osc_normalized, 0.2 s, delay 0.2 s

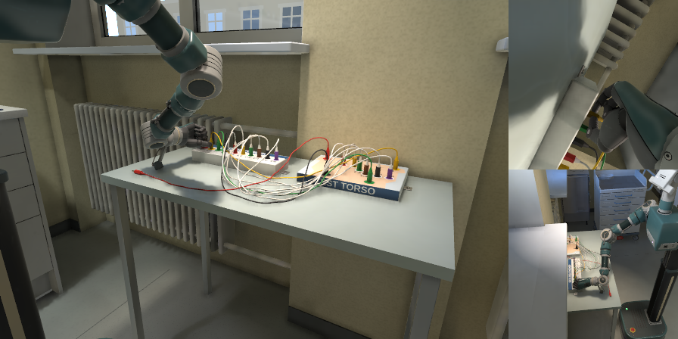R 599 -6 58, 63 -73 -24, 76 65 -1, 0, tips 16 37 106, 18 59 110, 7 45 63, -10 43 56, -22 42 50. Base. Camera -282 -677 338, 82 47 -32, 50 -87 1

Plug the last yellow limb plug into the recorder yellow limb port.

[0.005, 0.000, 0.016, 0.000, 0.000, 0.000, 0.88, 0.000, -0.022, -0.001, -0.002, 0.015, 0.003, 0.000, 0.000, 0.000, 0.000, 0.000, 0.000, 0.000, 0.000, 0.000, 0.000, 0.000, 0.000]
